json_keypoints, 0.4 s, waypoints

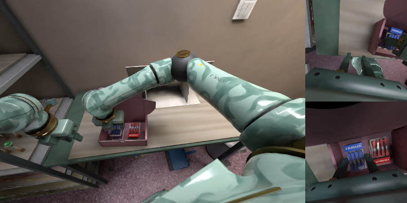R 465 -4 75, 14 -7 -99, -42 -91 1, 50. L 455 149 125, 9 -14 -99, -43 -90 9, 32. Base. Head -27 47. Camera 150 -36 540, 60 -31 -74, -45 -89 0
{"right": {"points": [448.0, 4.2, 193.8, 479.3, 27.6, 75.1, 449.8, -36.3, 75.5]}, "left": {"points": [444.3, 165.8, 243.2, 443.6, 125.8, 127.2, 466.1, 172.6, 122.6]}, "base": [0.0, 0.0, 0.000], "head": [-0.468, 0.825]}

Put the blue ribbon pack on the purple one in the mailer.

{"right": {"points": [447.7, 3.5, 170.2, 479.3, 27.6, 51.7, 450.1, -35.8, 51.6]}, "left": {"points": [443.9, 166.1, 243.4, 443.3, 126.0, 127.4, 465.8, 172.9, 122.8]}, "base": [0.1, -0.1, 0.000], "head": [-0.466, 0.824]}
